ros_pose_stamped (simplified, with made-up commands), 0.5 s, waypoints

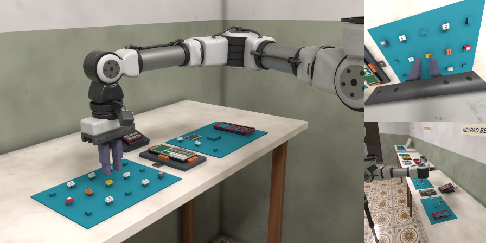R 695 241 48, 0 -1 -100, 1 100 -1, 20. Base. Camera 75 740 386, 61 -74 -29, -77 -64 -1
pose: {position: {x: 0.6952, y: 0.2406, z: 0.0481}, orientation: {x: -0.003, y: -1.000, z: 0.006, w: 0.002}}
gripper: {position: 0.0204}
base: {forward: 0.0000, left: 0.0000, turn_left: 0.000}

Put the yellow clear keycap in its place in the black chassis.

pose: {position: {x: 0.6986, y: 0.2495, z: 0.0258}, orientation: {x: -0.003, y: -1.000, z: 0.002, w: -0.002}}
